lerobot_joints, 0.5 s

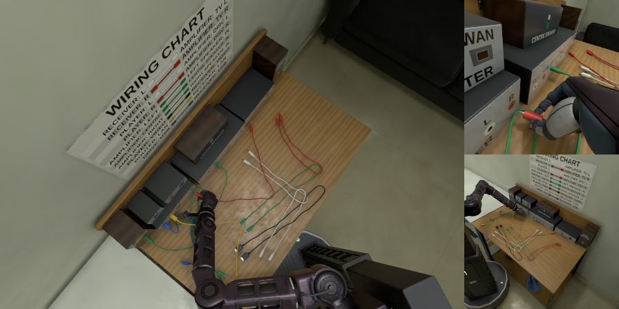R joints 90 11 133 95 35 2 -76, 318 -566 41, 29 -40 -87, -80 -60 0, 2, tips 13 29 104, 15 49 106, 6 38 53, -8 36 47, -18 35 43. Torso joints 641. Base. Camera 242 -401 1240, -9 -23 -97, -92 38 0
{"j1.pos": 89.7, "j2.pos": 10.7, "j3.pos": 133.3, "j4.pos": 95.3, "j5.pos": 35.4, "j6.pos": 1.6, "j7.pos": -75.7, "grip.pos": 2, "thumb_x.pos": 13.2, "thumb_y.pos": 29.0, "thumb_z.pos": 104.1, "index_x.pos": 14.8, "index_y.pos": 48.9, "index_z.pos": 106.3, "middle_x.pos": 5.7, "middle_y.pos": 38.0, "middle_z.pos": 52.9, "ring_x.pos": -8.4, "ring_y.pos": 35.9, "ring_z.pos": 47.1, "little_x.pos": -18.3, "little_y.pos": 35.3, "little_z.pos": 42.7, "t1.pos": 641.0, "forward.pos": 0.0, "left.pos": 0.0, "turn_left.pos": 0.0}

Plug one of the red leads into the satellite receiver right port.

{"j1.pos": 89.3, "j2.pos": 11.0, "j3.pos": 133.1, "j4.pos": 94.3, "j5.pos": 35.4, "j6.pos": 2.0, "j7.pos": -75.5, "grip.pos": 0, "thumb_x.pos": 14.8, "thumb_y.pos": 36.2, "thumb_z.pos": 102.0, "index_x.pos": 14.7, "index_y.pos": 40.0, "index_z.pos": 103.3, "middle_x.pos": 5.5, "middle_y.pos": 37.7, "middle_z.pos": 53.1, "ring_x.pos": -8.4, "ring_y.pos": 35.9, "ring_z.pos": 48.1, "little_x.pos": -17.9, "little_y.pos": 34.9, "little_z.pos": 43.3, "t1.pos": 641.0, "forward.pos": 0.0, "left.pos": 0.0, "turn_left.pos": 0.0}
